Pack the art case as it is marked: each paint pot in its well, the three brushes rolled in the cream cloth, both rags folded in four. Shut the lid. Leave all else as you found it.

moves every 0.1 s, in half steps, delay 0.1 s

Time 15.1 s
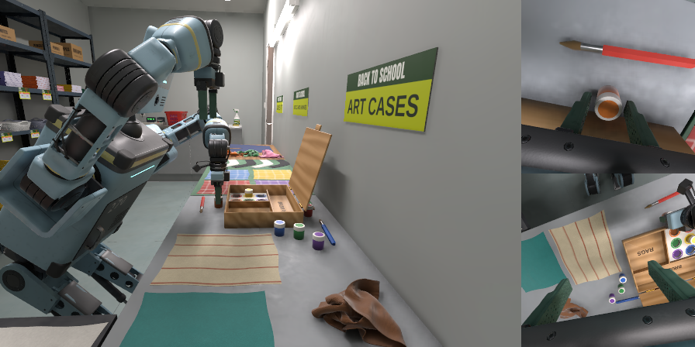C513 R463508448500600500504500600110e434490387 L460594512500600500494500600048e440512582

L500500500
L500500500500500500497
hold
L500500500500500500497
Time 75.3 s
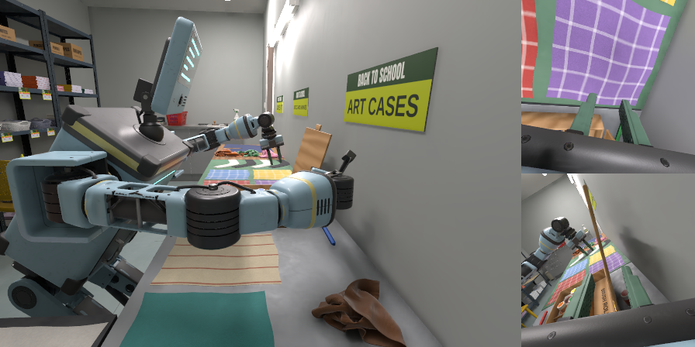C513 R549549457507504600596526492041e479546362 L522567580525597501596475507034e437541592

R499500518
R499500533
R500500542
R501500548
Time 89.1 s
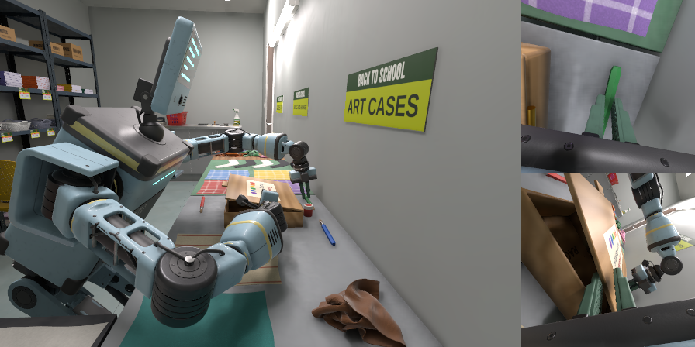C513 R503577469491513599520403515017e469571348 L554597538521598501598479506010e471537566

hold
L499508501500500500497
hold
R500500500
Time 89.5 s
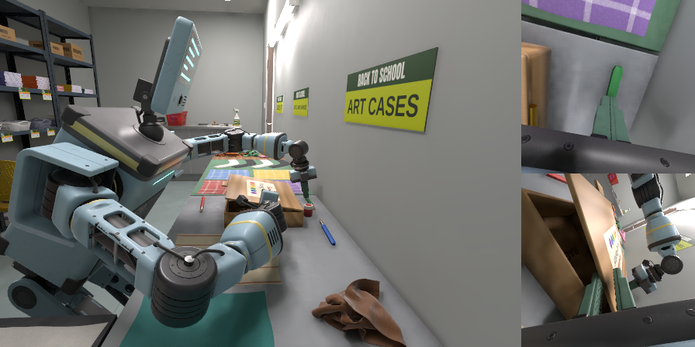C513 R503577469491513599520403515017e469571348 L554597538521598501597479506000e471537566

hold
hold
hold
L501504501500500506527
L504502501500500511500
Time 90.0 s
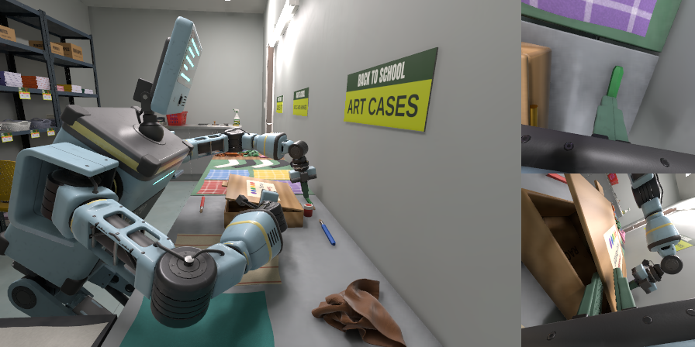C513 R503577469491513599520403515017e469571348 L554597538521598501597479506000e471537566

L507500501500500511500
L506494500500500508500
L503494500500500506500
hold
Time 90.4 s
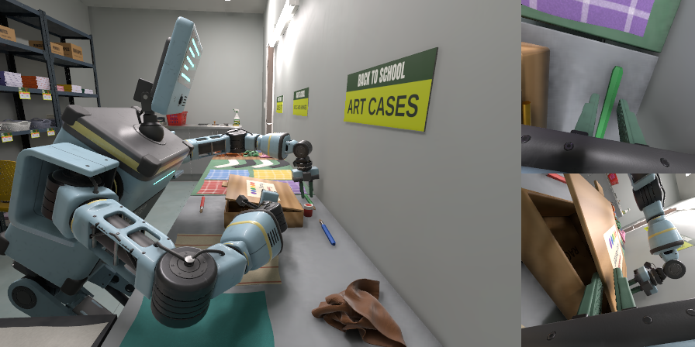C513 R503577469491513599520403515017e469571348 L555597538514599501599486506027e474538562

hold
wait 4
L500502500
hold
L500506500
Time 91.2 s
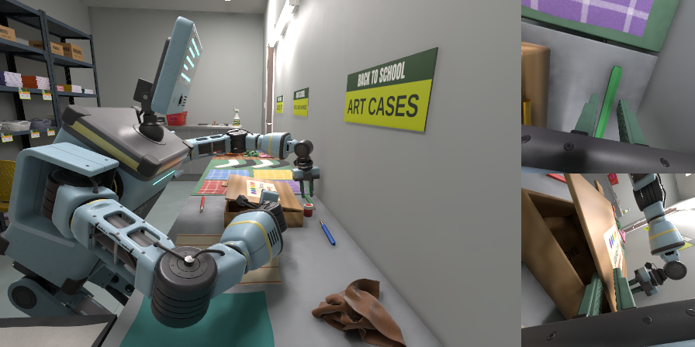C513 R503577469491513599520403515017e469571348 L555597538513599501599487507027e475538561

L500508500
L500508500
L500508500
L500508500
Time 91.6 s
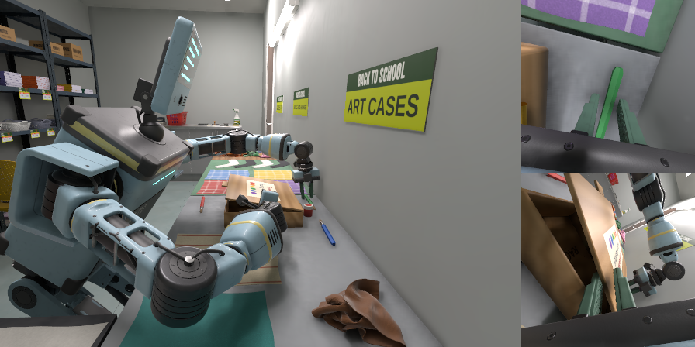C513 R503577469491513599520403515017e469571348 L555598538513599501599487506027e475538561

L500508500499502499500
L499508499
L499508499
R500500500 L500500500
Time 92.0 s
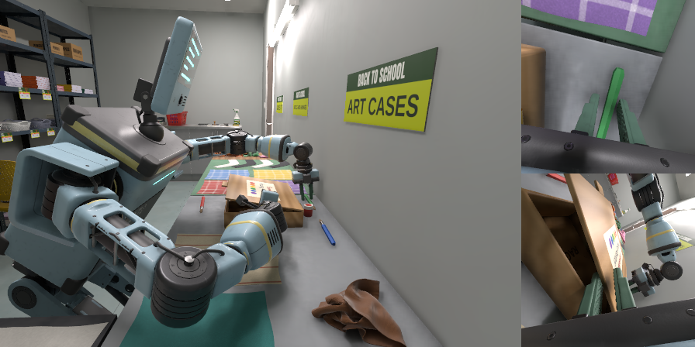C513 R503577469491513599520403515017e469571348 L555600538514599501599486506027e474539562

hold
hold
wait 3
L500500500500500500496
hold
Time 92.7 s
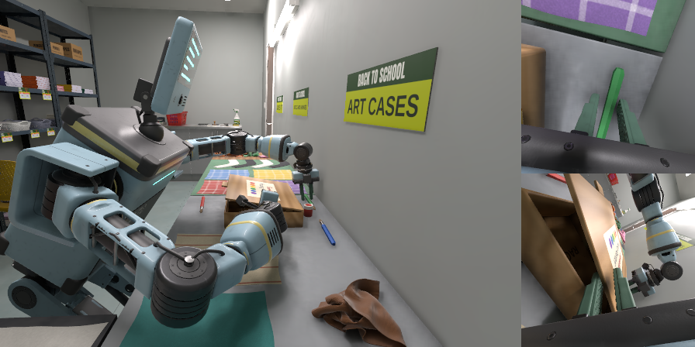C513 R503577469491513599520403515017e469571348 L555600538514599501599486506027e474539562

L500500500500500500496
hold
L500500500500500500496
hold
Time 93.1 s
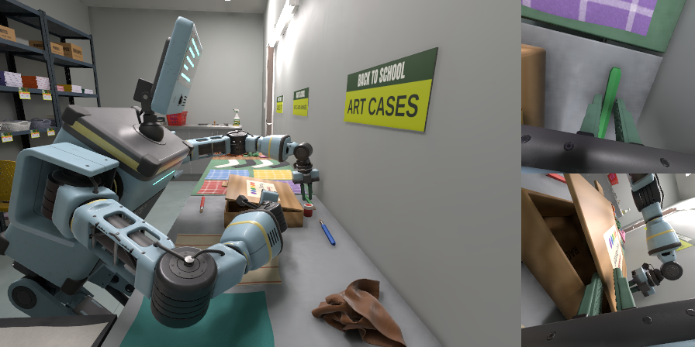C513 R503577469491513599520403515017e469571348 L555600538514599501599486506015e474539562

L500500500500500500496
hold
L499500499500500500496
hold
L500500500
hold
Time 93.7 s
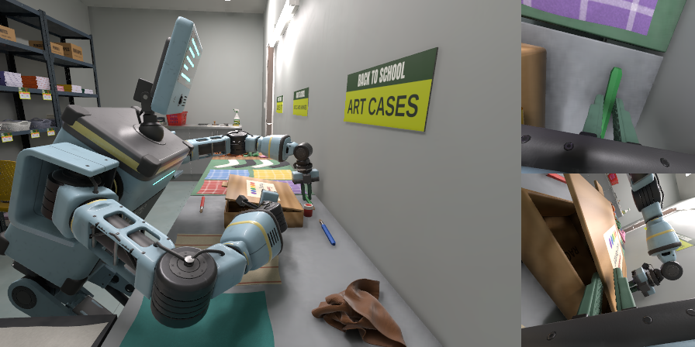C513 R503577469491513599520403515017e469571348 L555600538514599501599486506015e474539562

hold
L499486499
L496470499
L492446500501498499500
L490430499
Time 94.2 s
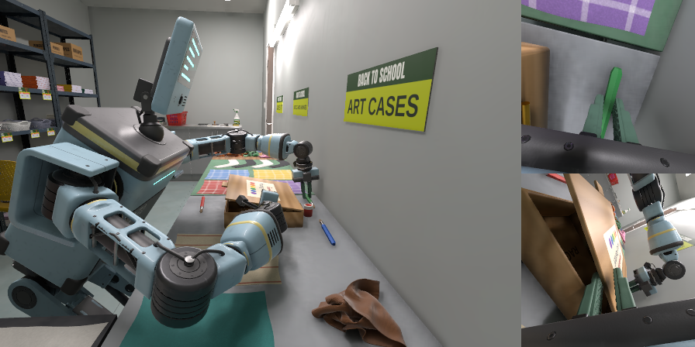C513 R503577469491513599520403515017e469571348 L555596538514599501599486506015e474538562

L490426490
L490436479e500466492
L492456453
L495476434
